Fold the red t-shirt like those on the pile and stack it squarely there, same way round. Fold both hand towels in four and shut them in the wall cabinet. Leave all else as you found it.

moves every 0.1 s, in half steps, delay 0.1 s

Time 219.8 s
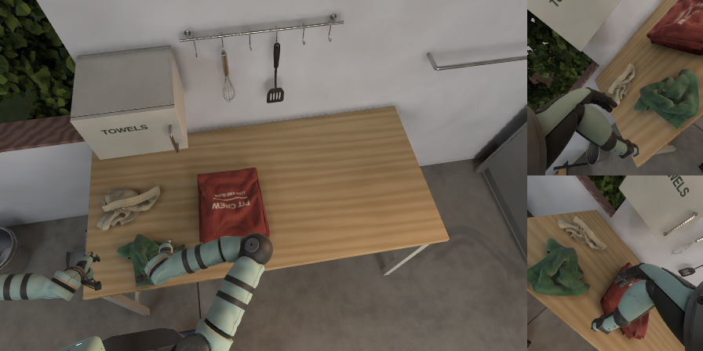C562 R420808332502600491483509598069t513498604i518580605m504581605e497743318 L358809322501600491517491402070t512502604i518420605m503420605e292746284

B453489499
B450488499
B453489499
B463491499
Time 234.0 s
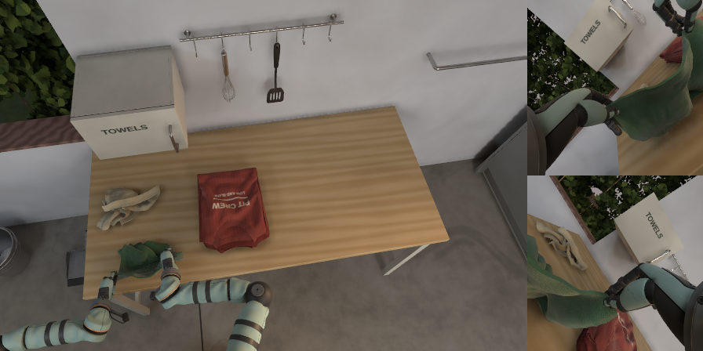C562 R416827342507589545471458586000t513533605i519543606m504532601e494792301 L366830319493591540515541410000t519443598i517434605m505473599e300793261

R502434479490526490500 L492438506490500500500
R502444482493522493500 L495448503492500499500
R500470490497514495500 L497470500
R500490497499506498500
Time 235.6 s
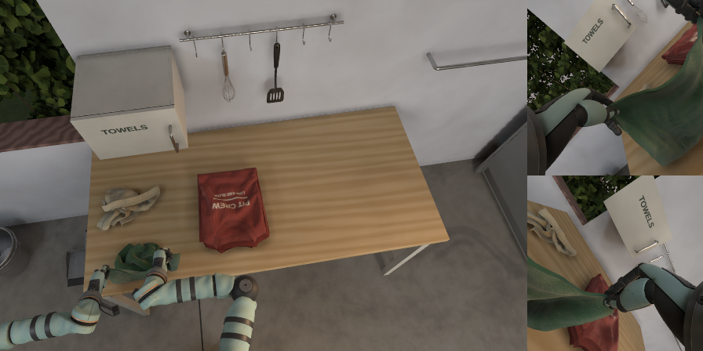C562 R416815338520591537485466593000t513533605i519543606m504532601e486789304 L365818320494594534515534407000t519443598i517434605m505473599e299785261

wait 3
R503476498 L499476498
R505456497 L494456499499500498500
R505448494497500500500 L493448500497500500500
R505450494 L493448500
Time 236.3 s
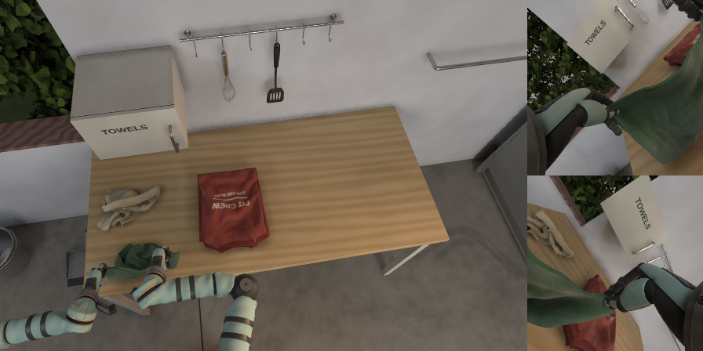C562 R417808338520591536485466593000t513533605i519543606m504532601e486785304 L363811321495594533515533407000t519443597i517434605m505473599e298780261

R505450497 L493448500
R505450497497500500500 L493448500497500500500
R505450497 L493448500
R505448497 L493448500
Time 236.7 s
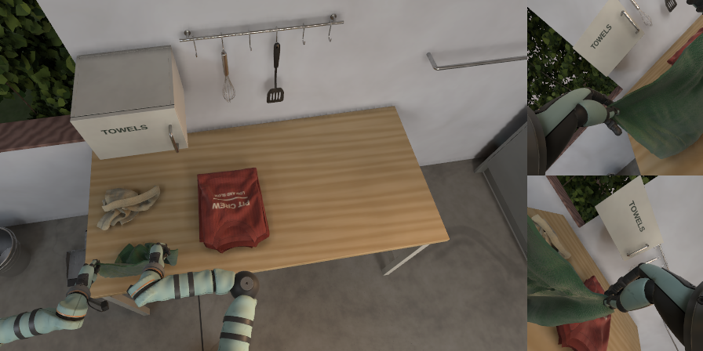C562 R418799338521591535485468593000t513533605i519543606m504532601e486780305 L362802321495595532515532406000t519443597i517434605m505473599e297775260

R505448497 L493448500
R505454494497500500500 L493452500497500500500
R504470495 L497470500
L500488497
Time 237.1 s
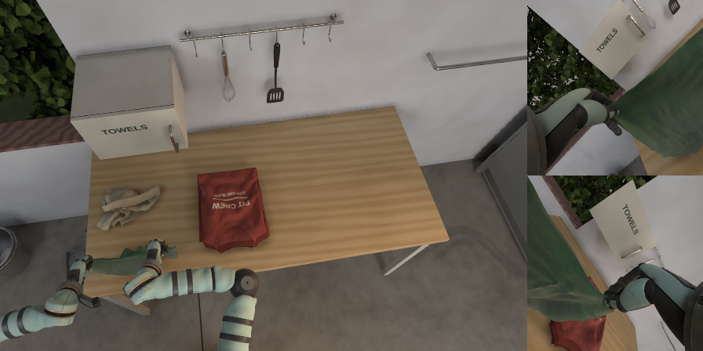C562 R419789337521592534485469594000t513533605i519543606m504532601e486772305 L360792322495595531515531406000t519443597i517434605m505473599e297768259

hold
hold
hold
hold
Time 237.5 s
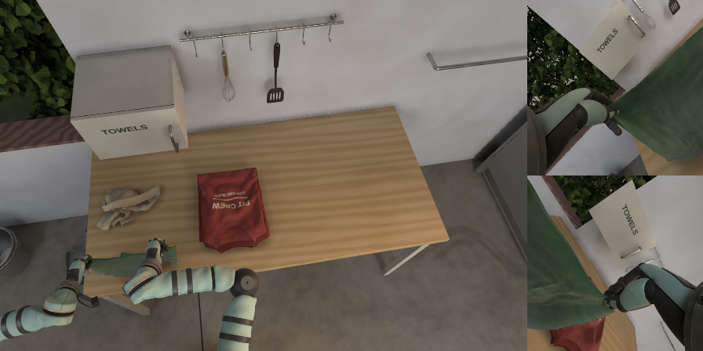C562 R419789337521592533485469594000t513533605i519543606m504532601e486771305 L360791322495595530515531406000t519443597i517434605m505473599e297768258

hold
R503496498
hold
hold
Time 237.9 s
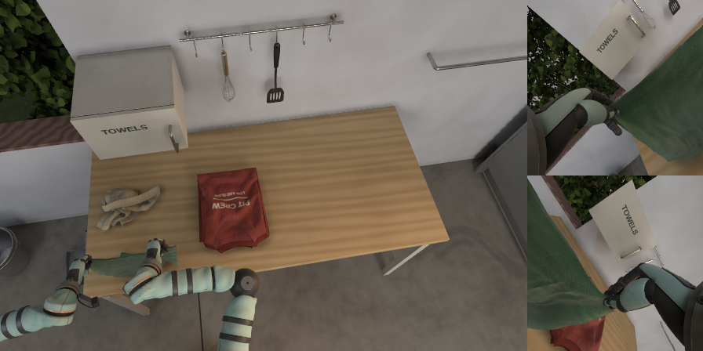C562 R419789337521592534485469594000t513533605i519543606m504532601e486771305 L360791322495595530515531406000t519443597i517434605m505473599e297768258

R502498496
hold
R502494496 L500494497
R502484496e504472495 L500484497e500484497
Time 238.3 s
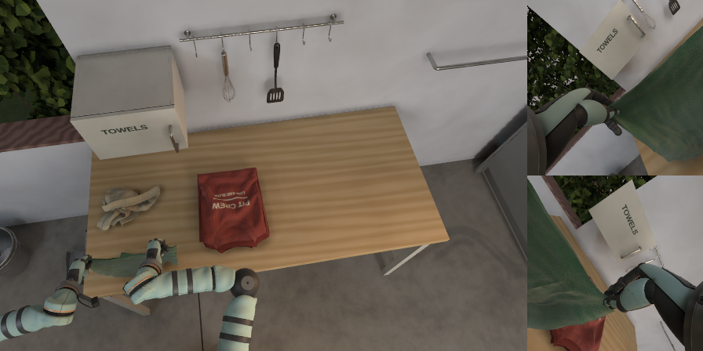C562 R419789337521592534485469594000t513533605i519543606m504532601e486771305 L360791322495595530515531406000t519443597i517434605m505473599e297767258

R502472496e508446490 L502472496e504470495
R501460494503500500500e507434485 L502460496503500500500e504460492
R501452494e504430485 L502452496e504456492
R501446494e504430485 L502444496e505452494
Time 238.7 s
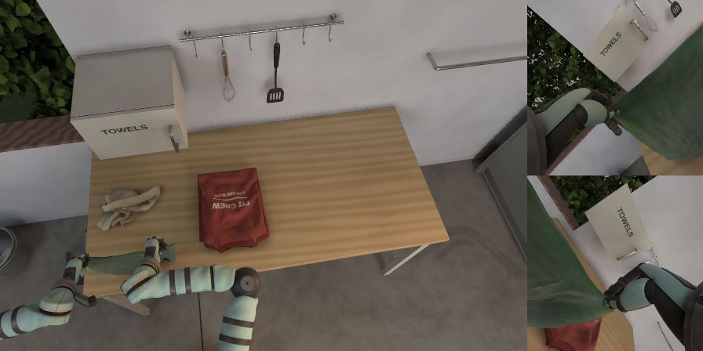C562 R419781337521591535485468594000t513533605i519543606m504532601e488756302 L360783321495595531515532406000t519443597i517434605m505473599e297759257

R500442497e502432486 L500442497e505450494
R502452499e500448490 L502452499e505458497
R502462499e501458492 L502464499e503466498
R502470499e503464493 L502468499e503472498
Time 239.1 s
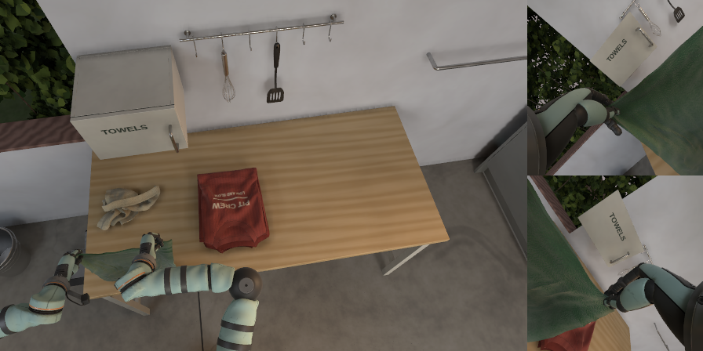C562 R419771337521591535485468594000t513533605i519543606m504532601e488745300 L360774321495595531515532406000t519443597i517434605m505473599e298751255

R502468499e501466494 L502466499e503472498
R502466499e501466494 L500466497e502470499
R502462496e501462494 L500464497e503468498
R502466496e499464496 L500466497e502470499
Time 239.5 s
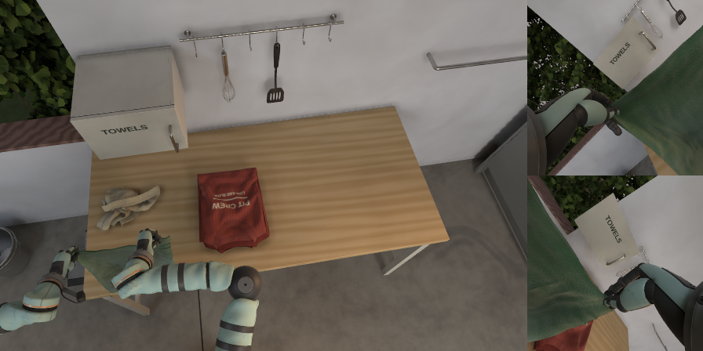C562 R419764337521591535485468594000t513533605i519543606m504532601e488737298 L360767322495595531515532406000t519443597i517434605m505473599e298744254

R502462499e499460496 L500462497e503466500
R502456499e499452496 L502456499e504458499
R500456497e499452496 L502454499e503458500
R500456497498500501500e499452496 L502454499e503460500
